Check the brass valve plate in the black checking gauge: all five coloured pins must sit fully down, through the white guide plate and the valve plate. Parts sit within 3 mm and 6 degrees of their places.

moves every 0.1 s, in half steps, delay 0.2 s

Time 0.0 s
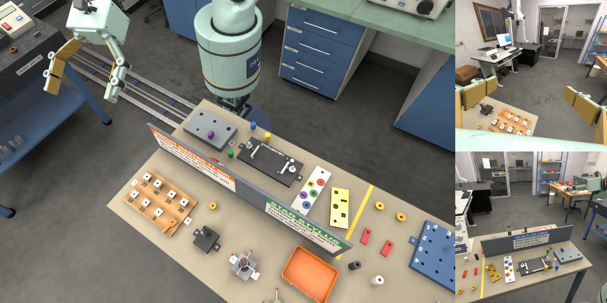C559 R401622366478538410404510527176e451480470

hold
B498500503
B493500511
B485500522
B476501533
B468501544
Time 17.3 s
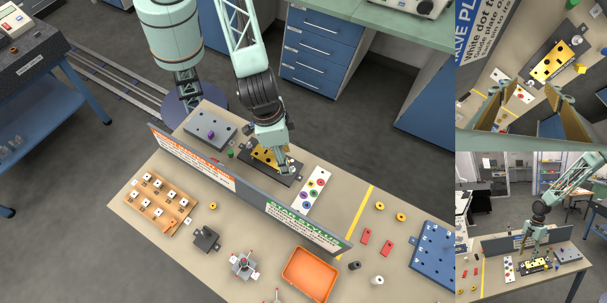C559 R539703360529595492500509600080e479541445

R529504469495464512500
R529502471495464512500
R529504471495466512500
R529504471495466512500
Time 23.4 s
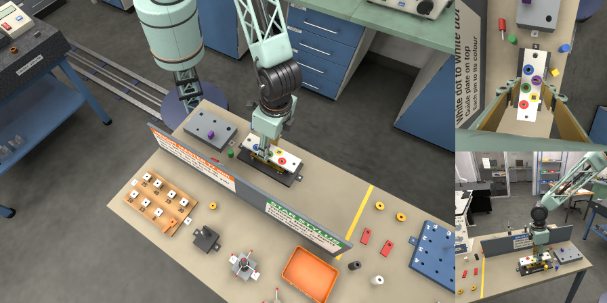C559 R526707374500600500556500583057e486540449

hold
R500504500
R500508500
R500512500
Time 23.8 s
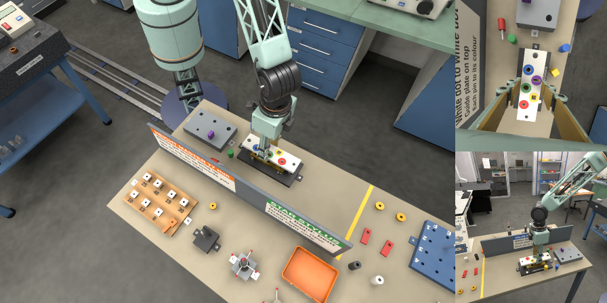C559 R526707374500600500556500583057e486540449

R500512500
R500518500500500498500
R500522500
R500522500
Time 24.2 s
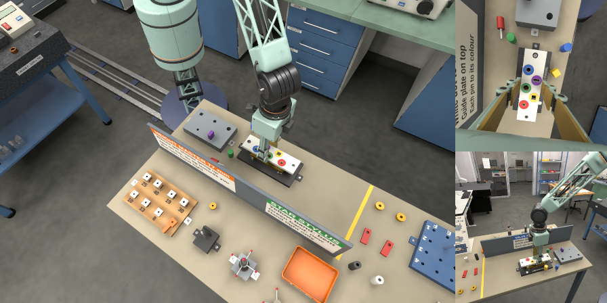C559 R526710374500600500556500583057e486542448

R500514500
hold
R500500500
hold
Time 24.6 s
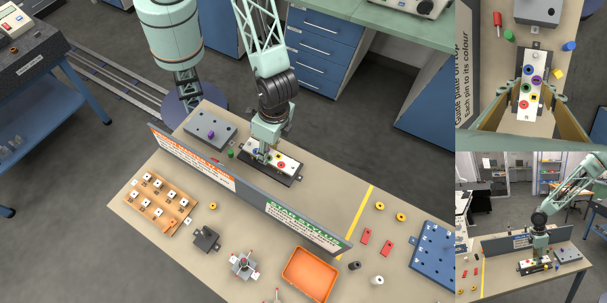C559 R526714374500600500556499583057e487545446

hold
R500500500500500500510
R500500500500500500507
hold
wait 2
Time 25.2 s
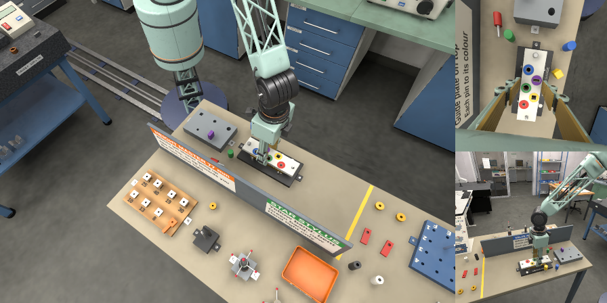C559 R526714374500600500556500583068e487545446

R500490500
R500476500
R500456500
R500442500
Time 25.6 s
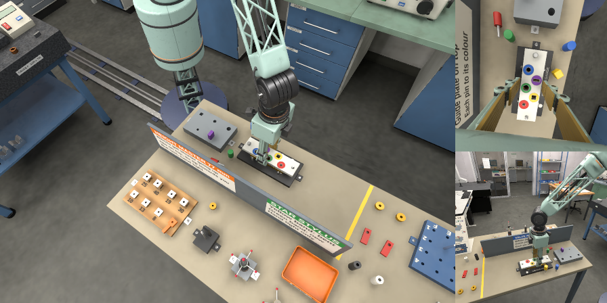C559 R526714374500600500556500583064e487544446

R500438500
R500440500
R500456500
R500470500
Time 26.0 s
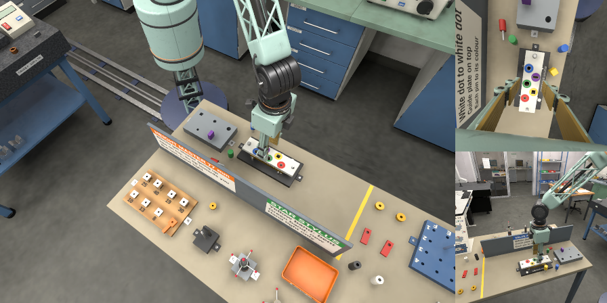C559 R526703374501600500556500583064e485537450

R500486500
hold
hold
hold
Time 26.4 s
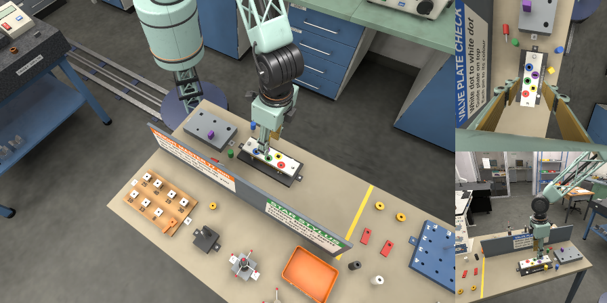C559 R526696374501600500556500583064e483534453

hold
B496504500
B489512500
B481523499
